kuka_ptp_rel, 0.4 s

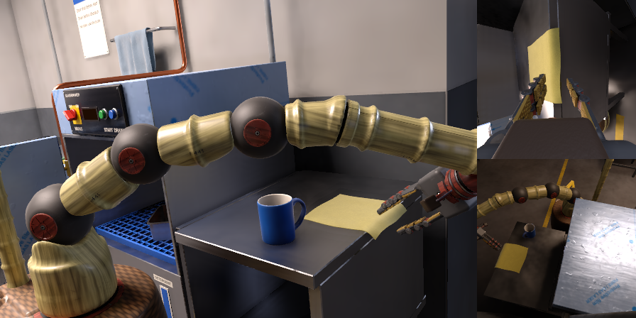R joints 55 60 12 37 41 105 -49, 576 -468 923, 24 76 -60, 0 -62 -79, 48. Torso joints 117. Camera -254 -806 1298, 70 68 -23, 67 -73 -12

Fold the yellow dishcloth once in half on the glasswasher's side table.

PTP_REL {A1 -0.28, A2 -2.26, A3 3.52, A4 4.70, A5 3.45, A6 -0.75, A7 -1.32}
